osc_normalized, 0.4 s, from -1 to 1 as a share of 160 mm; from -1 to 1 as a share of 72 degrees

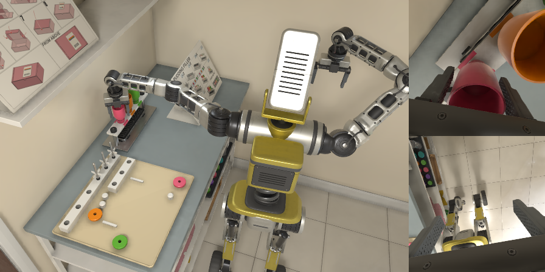R 366 -170 415, 0 0 -100, 0 -100 0, 110. L 237 744 151, 0 0 -100, 44 -90 0, 70. Base. Camera -911 76 1250, 70 15 -70, 23 -97 2

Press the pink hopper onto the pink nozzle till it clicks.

[0.000, 0.000, 0.000, 0.000, 0.000, 0.000, -1.00, -0.088, -0.016, 0.492, 0.011, -0.021, 0.040, 0.41, 0.000, 0.000, 0.000]
